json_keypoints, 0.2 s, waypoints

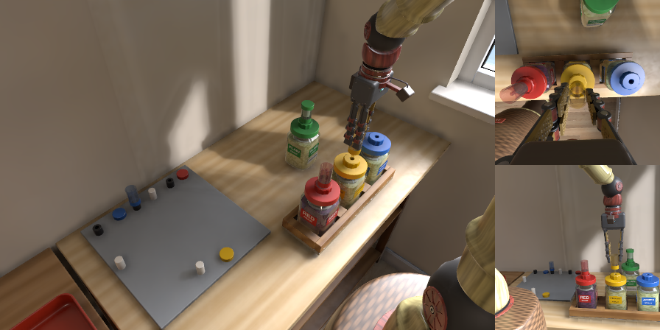R 402 -367 264, 0 0 -100, 0 -100 0, 30. Base. Camera 101 336 854, 51 -51 -70, -71 -70 -1
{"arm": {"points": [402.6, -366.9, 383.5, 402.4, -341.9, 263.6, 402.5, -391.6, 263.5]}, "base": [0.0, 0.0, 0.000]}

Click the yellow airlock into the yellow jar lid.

{"arm": {"points": [402.3, -367.6, 381.7, 402.6, -347.6, 261.8, 402.8, -387.4, 261.7]}, "base": [0.7, 0.0, 0.000]}
